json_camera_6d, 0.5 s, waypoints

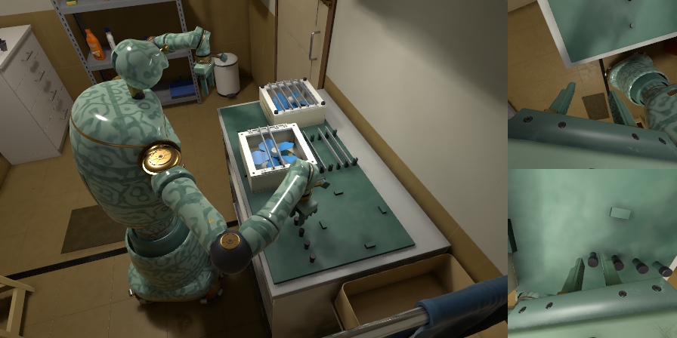R 139 158 929, 4 68 73, 60 57 -56, 31. L -199 -360 1259, 4 68 73, -25 71 -65, 60. Base. Camera 1659, -4 -68 -73
{"right": {"position": [0.139, 0.158, 0.929], "rotation": [0.800, -0.460, 0.386, 0.599, 0.568, -0.565], "gripper": 0.031}, "left": {"position": [-0.199, -0.360, 1.259], "rotation": [0.967, 0.156, -0.201, -0.251, 0.714, -0.654], "gripper": 0.060}, "base": [0.000, 0.000, 0.000]}

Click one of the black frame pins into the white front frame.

{"right": {"position": [0.139, 0.153, 0.923], "rotation": [0.800, -0.460, 0.386, 0.599, 0.568, -0.565], "gripper": 0.000}, "left": {"position": [-0.199, -0.360, 1.260], "rotation": [0.967, 0.156, -0.201, -0.251, 0.714, -0.654], "gripper": 0.060}, "base": [0.000, 0.000, 0.000]}
